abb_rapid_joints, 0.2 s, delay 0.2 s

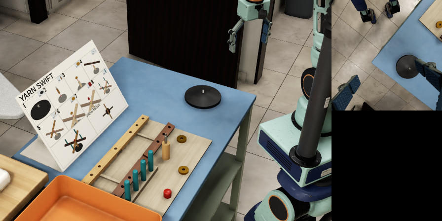R joints 6 9 3 114 -1 57 -3, 431 -20 286, 0 0 -100, -1 100 0, 129. Torso joints 404. Base. Camera -787 954 1191, 70 -36 -62, -46 -89 1
MoveAbsJ [5.9,8.8,3.4,114.3,-0.6,56.9,-2.6], vmax, fine, tool0;
g_MoveTo 128.8;
Set_torso [403.9];
Set_base [0.0,0.0,0.0];

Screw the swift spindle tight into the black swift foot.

MoveAbsJ [-0.1,6.1,9.0,118.3,-1.0,55.7,-5.2], vmax, fine, tool0;
g_MoveTo 62.2;
